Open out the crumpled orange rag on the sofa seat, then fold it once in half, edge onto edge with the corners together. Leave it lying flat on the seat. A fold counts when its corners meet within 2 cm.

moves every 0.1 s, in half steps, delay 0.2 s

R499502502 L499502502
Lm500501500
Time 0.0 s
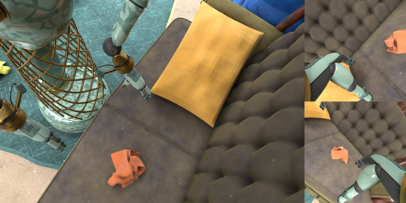C565 R438666292500600500587500451081t513490603i518589604m503590605e425574286 L501674339500600500413500549081t513510603i518411604m503411605e501591383

Li498500500m500516499
Li496500500m500537488
Li496500500m501548468
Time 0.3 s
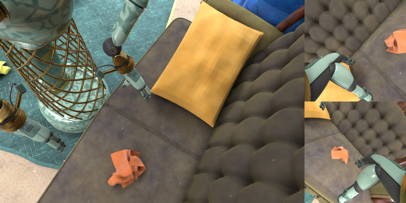C565 R438666292500600500587500451081t513490603i518589604m503590605e425573286 L501674339500600500413500549081t513510603i517411604m503414605e501591383

Li497500500m502537463
Lm501517472
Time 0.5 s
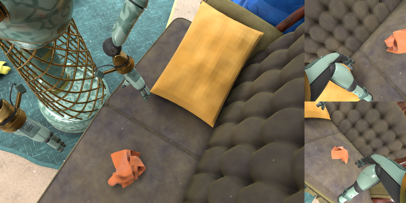C565 R438666292500600500587500451081t513490603i518589604m503590605e425573286 L501674339500600500413500549074t513510603i515411604m503437600e501591383

hold
Lm500502494
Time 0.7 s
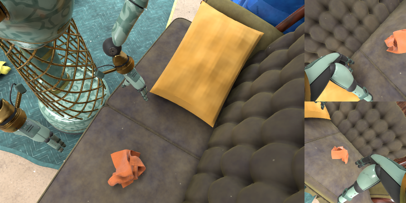C565 R438666292500600500587500451081t513490603i518589604m503590605e425573286 L501674339500600500413500549062t513510603i514411604m505462573e501591383

Lm500500496
Rm500499500
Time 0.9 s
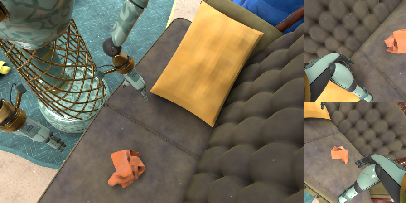C565 R438666292500600500587500451081t513490603i518589604m503590605e425573286 L501674339500600500413500549061t513510603i513411604m505463566e501591383

Ri498500500m500484499
Ri496500500m500463488
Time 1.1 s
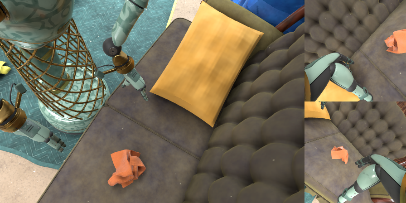C565 R438666292500600500587500451081t513490603i518589604m503590605e425574286 L501674339500600500413500549061t513511603i513411604m505464564e501591383

Ri496500500m501452468
Ri497500500m502463463
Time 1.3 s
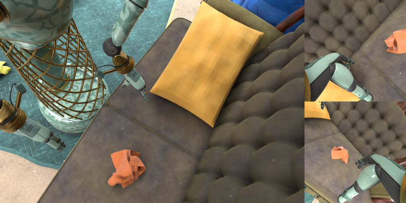C565 R438666292500600500587500451081t513490603i517589604m503581605e425574286 L501674339500600500413500549061t513511603i513411604m505463563e501591383

Rm502483472
hold
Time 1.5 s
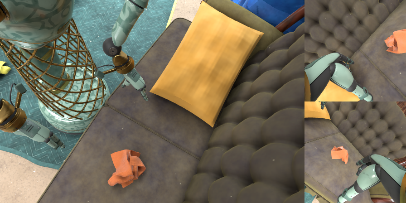C565 R438666292500600500587500451063t513490603i514589604m504541579e425574286 L501674339500600500413500549061t513511603i513411604m505463563e501591383

Rm500498494
Rt500501500m500500496 Lt500499500
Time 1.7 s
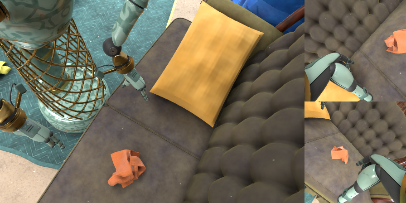C565 R438666292500600500587500451061t513490603i513589604m505537568e425574286 L501674339500600500413500549061t513511603i513411604m505463563e501591383

R522498501497494494500t500509501i500492501 L506492506491502504500t500491501i500508501
R559492497492486486500t500513501i500489501m500500498 L516476509477502508500t500488501i500511501
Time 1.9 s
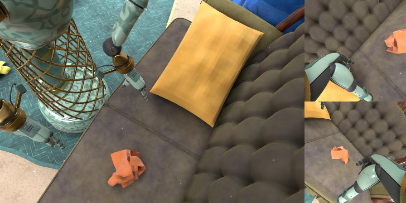C565 R438666292500600500587500451061t513490603i513589604m505536565e425574286 L501674339500600500413500549061t513511603i513411604m505463563e501591383

R581488496490482481500t500515501i500487501m500500499 L522468510469504510500t500485501i500513501
R585488496491480479500t500513500i500487500 L522466510466504511500t500487500i500513500
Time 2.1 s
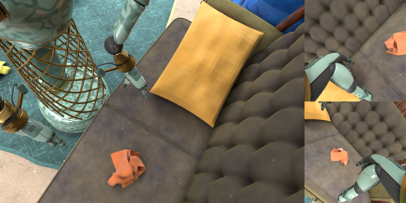C565 R442665291503600498589496454054t513494604i513584605m505537563e426573286 L502673339498600495413500550054t513506604i513416605m505463563e502590384

R585488493491478479500t500512500i500487500 L522466510467504513500t500498500i500503500
R584488490492478477500t500513500i500488500 L521466507467506513500t500487499i500514499m500500498
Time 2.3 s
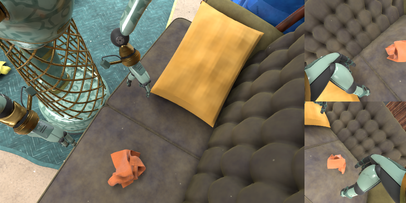C565 R451664291511599495591488461041t513503605i513576605m505537563e428573287 L505669340494598483414503551041t513497605i513424605m505463563e506588391

R583488492493480475500t500512500i500488500 L521468507468506512500t500496500i500504500m500500499
R583488492493480475500t500502500i500496500 L520468509468506512500t501485499i501514499m500500499
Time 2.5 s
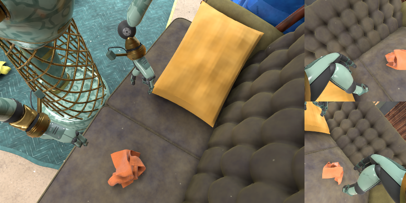C565 R464662289521598494593478471027t513512605i513566605m505537562e431573288 L508663340487594468415506552035t513493605i513429605m505463563e511588403

R586488491495480476500t501516496i501483496m500500498 L520468509467506513500t502472493i503527493m501500497
R586488491495480476500t500503500i499497500m500499500 L523468508467506513500t500502500i500497500m500500501
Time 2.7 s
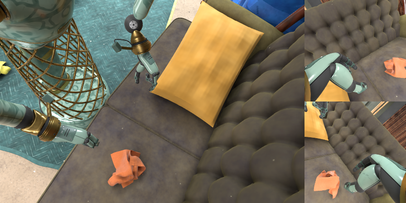C565 R471661288528596493593471476019t513517605i513561605m505537562e432574288 L509660340483590460416508553027t513488604i513434605m505463562e512588407

R584488490495480476500m500500501 L523468508467508513500i498489501
R582488489497480477500t500509498i501491498m500500499 L521468507467508513500
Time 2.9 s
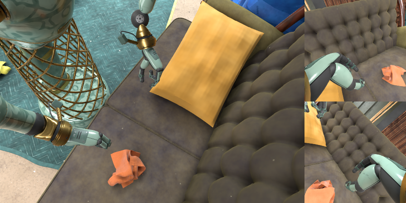C565 R481659287537593494592463484011t513522603i514555604m505537561e433575288 L512656341477583450416510554005t514473602i515450603m505463560e513590416

R560490493498486483500t500498500i500502500m500501500 L517478507476506509500
R526496499 L509492505i500498500
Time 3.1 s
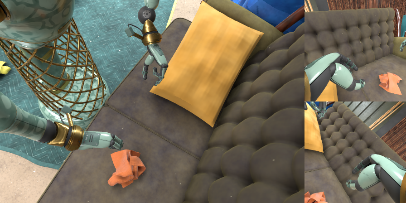C565 R493657286546589497588453494010t513523604i513555605m505536562e436579288 L515651341470573439418513556025t513486604i513434605m505463562e512596428

R503500502499498497500m500500501
Rt500497501
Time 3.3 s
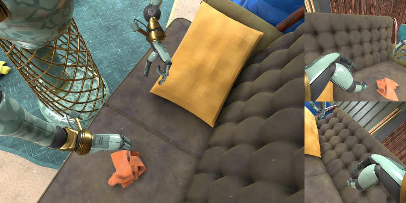C565 R496657285549587498587451496006t513526603i513552604m505537561e437580288 L516650342468570436418514556028t513488604i512433605m505463563e512597430

hold
hold
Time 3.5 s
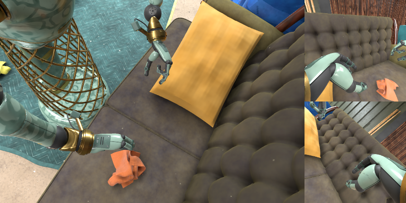C565 R496656285550587498587450497013t513521604i513557605m505537562e437581288 L516650342468570436418514556029t513489604i513433605m505463563e511597430

hold
R499504502 L496504502
hold
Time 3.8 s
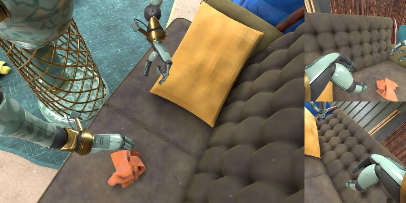C565 R496656285550587498587450497014t513521604i513557605m505537562e437581288 L516650341468570436418514556029t513489604i513433605m505463563e511597430

hold
L499502502
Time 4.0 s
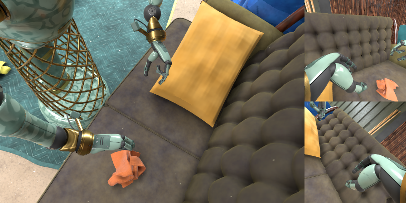C565 R496657285550587498587450497014t513521604i513557605m505537562e437581288 L515650342468570436418514556029t513489604i513433605m505463563e511598430

R497504501 L499506502
R497512501e500508500 L499514502e500510500
R499526502e499522502 L499526502e501522498
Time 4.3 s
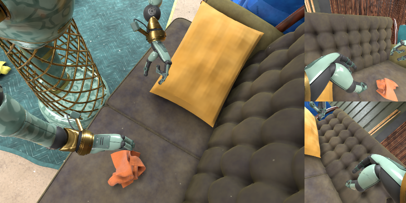C565 R496657285550587498587450497014t513521604i513557605m505537562e437581288 L515650342468570436418514556029t513489604i513433605m505463563e511598430

R499538502e499532502 L499538502e501532498
R499546502e502540501 L500546500e502538497
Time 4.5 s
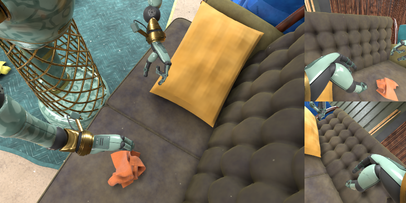C565 R496660285550587498587450497014t513521604i513557605m505537562e437584288 L515653342468570436418514556029t513489604i513433605m505463563e511601431

R499552502e504546500 L499554502e500546496
R499546502e502540501 L499546502e501540498
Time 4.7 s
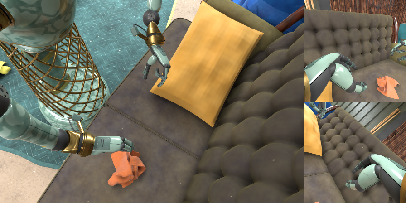C565 R496663285550587498587450497014t513521604i513557605m505537562e437586288 L515657342468570436418514556029t513489604i513433605m505463563e511603431

R499542502e502538501 L499542502e501536498
R499538502e502534501 L497540501e502532497
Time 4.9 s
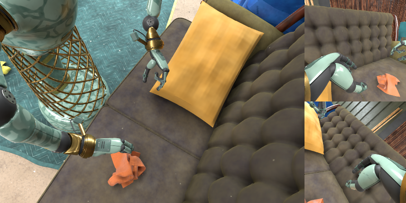C565 R496669285550587498587450497014t513521604i513557605m505537562e437592288 L516663342468570436418514556029t513489604i513433605m505463563e511609430

R499536502e501532503 L497538501e502530497
R499538502e499534502 L499540502e501532498
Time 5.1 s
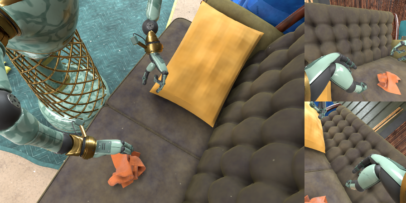C565 R496673285550587498587450497014t513521604i513557605m505537562e437596288 L516667342468570436418514556029t513489604i513433605m505463563e511613431

R499544502e500540500 L499546502e501538498
R499542502e502538501 L500542500e501536498
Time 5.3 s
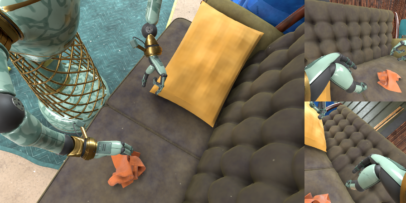C565 R496677285550587498587450497014t513521604i513557605m505537562e437600288 L515671342468570436418514556029t513489604i513433605m505463563e511617430

R499540502e502536501 L500540500e501534498
R499538502e499532502 L499536502e501530498
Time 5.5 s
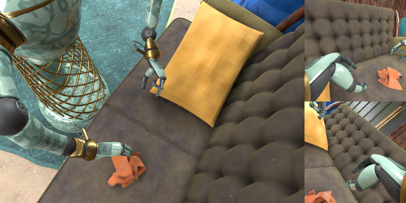C565 R496682285550587498587450497014t513521604i513557605m505537562e437605288 L515676342468570436418514556029t513489604i513433605m505463563e511622430

R499540502e499534502 L499540502e501532498
R499540502e499536502 L499542502e501534498
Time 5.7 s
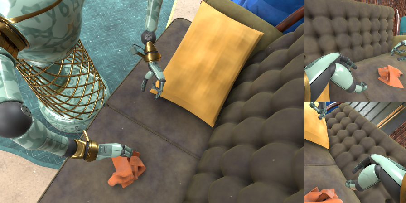C565 R496686285550587498587450497014t513521604i513557605m505537562e437609288 L516680342468570436418514556029t513489604i513433605m505463563e511627430

R500544500e500538500 L499544502e501538498
R500540500e502536501 L499542502e501534498
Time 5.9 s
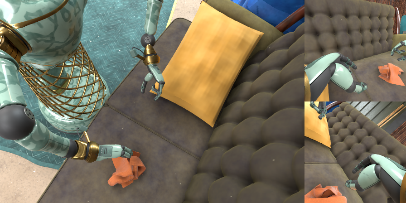C565 R496692286550587498587450497014t513521604i513557605m505537562e437616288 L516685342468570436418514556029t513489604i513433605m505463563e511633430

R499536502e501532503 L497538501e502530497
R499530502e496526502 L497530501e501524498
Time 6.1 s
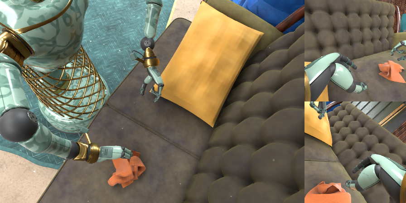C565 R496695285550587498587450497014t513521604i513557605m505537562e437618288 L516689342468570436418514556029t513489604i513433605m505463563e511635431

R499518502 L500520500
R497508501
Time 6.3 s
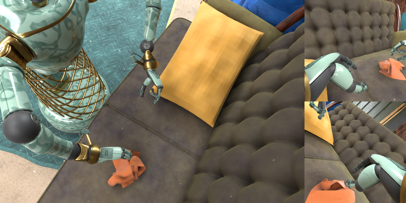C565 R496699286550587498587450497014t513521604i513557605m505537562e437622288 L515693342468570436418514556029t513489604i513433605m505463563e511639430

hold
hold
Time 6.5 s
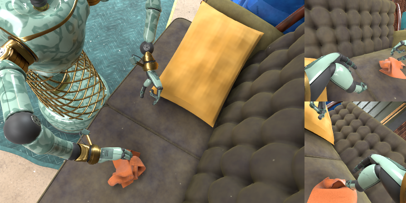C565 R496700286550587498587450497014t513521604i513557605m505537562e437624288 L516694342468570436418514556029t513489604i513433605m505463563e511642431

hold
R518532497501500498500 L499502502
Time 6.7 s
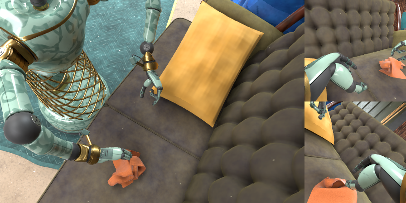C565 R496700285550587498587450497014t513521604i513557605m505537562e437625288 L515694342468570436418514556029t513489604i513433605m505463563e511642430

R536560493
R532556496
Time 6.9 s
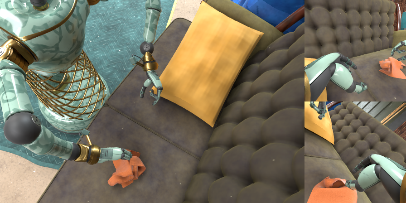C565 R496701285550587498587450497014t513521604i513557605m505537562e437625288 L515694342468570436418514556029t513489604i513433605m505463563e511642430

R522538499
R509520500
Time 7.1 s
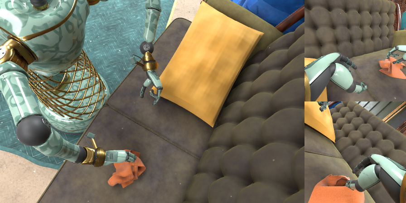C565 R501708284550586498586450496014t513521604i513557605m505537562e440632288 L516694342468570436418514556029t513489604i513433605m505463563e511642430

hold
hold
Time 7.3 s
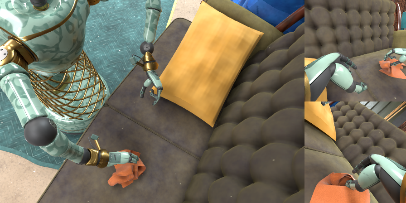C565 R503712284550586498586450496014t513521604i513557605m505537562e442636289 L516694342468570436418514556029t513489604i513433605m505463563e511642430

Rt500505500i500498500
Rt500506500i500497500
hold
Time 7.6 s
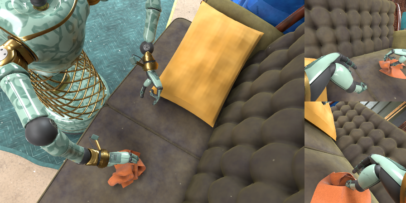C565 R503712284550586498586450496014t513521604i513557605m505537562e443637290 L515694342468570436418514556029t513489604i513433605m505463563e511642431

Rt500505500i500497501
Rt500504500i500497500
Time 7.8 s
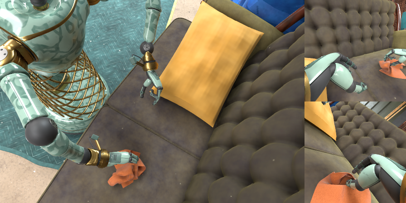C565 R503712284550586498586450496010t513524605i513556605m505537562e443637290 L515694342468570436418514556029t513489604i513433605m505463563e511642431

Rt500504500i500496500
Rt499504500i500494500
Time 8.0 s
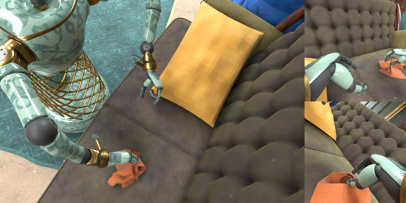C565 R503712284550586498586450496006t513527605i513554605m505537562e443637290 L515694342468570436418514556029t513489604i513433605m505463563e511642431

Rt499504500
Rt500505500i501495500
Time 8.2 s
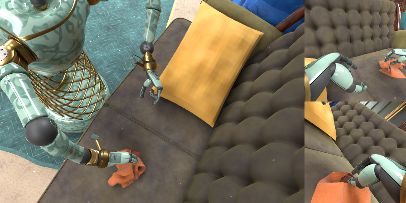C565 R503712284550586498586450496003t513529605i513553605m505537562e443637290 L515694342468570436418514556029t513489604i513433605m505463563e511642431

Rt500505500i501494500
Rt500505500i501494500
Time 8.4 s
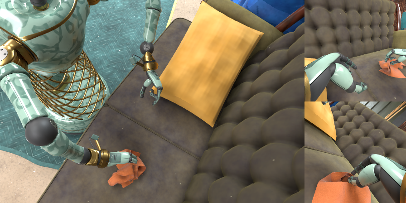C565 R503712284550586498586450496000t512531605i513549606m505537562e443637290 L515694342468570436418514556029t513489604i513433605m505463563e511642430

Rt500505500i501494499
Rt500507499i501492498
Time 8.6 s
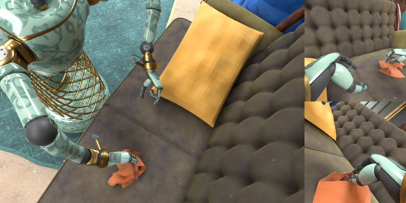C565 R503712284550586498586450496000t513534605i514547606m505537562e443637290 L515694342468570436418514556029t513489604i513433605m505463563e511642430

Rt501511496i502488496
Rt503526487i505472486m500500498
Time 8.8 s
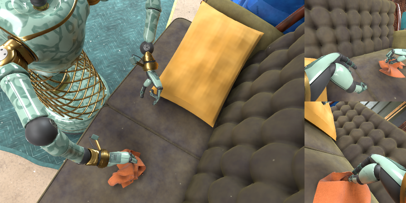C565 R503712284550586498586450496000t513534606i514547606m505537562e443637290 L515694342468570436418514556029t513489604i513433605m505463563e511642430

Rt506539476i509461474m500500497
Rt506542472i509458469
Rm500500497
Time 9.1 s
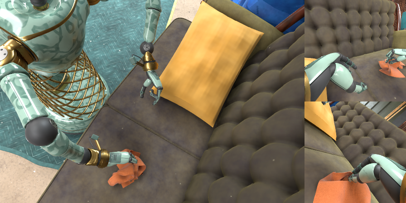C565 R503712284550586498586450496000t513535605i514546606m505537562e443637290 L515694342468570436418514556029t513489604i513433605m505463563e511642430

R499498502i510458469m500500497 L499502502497500501500
R501480503 L502502501493502505500
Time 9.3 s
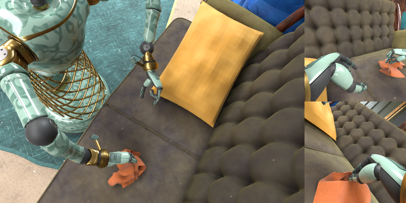C565 R503712284550586498586450496000t513535605i514546606m505537560e443637290 L515694342468570436418514556029t513489604i513433605m505463563e511642430

R500458504m500500497 L503500502486502508500
R500444504501502498500 L505498503484502512500
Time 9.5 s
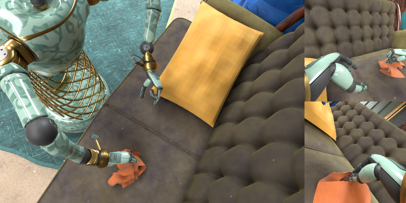C565 R503712284550586498586450496000t513535605i514546606m505537558e443637290 L515694342468569436418514556029t513489604i513433605m505463563e511642431

R499436506m500500498 L505500503485502510500
R496428511503502499500m500500498 L505502503489502507500
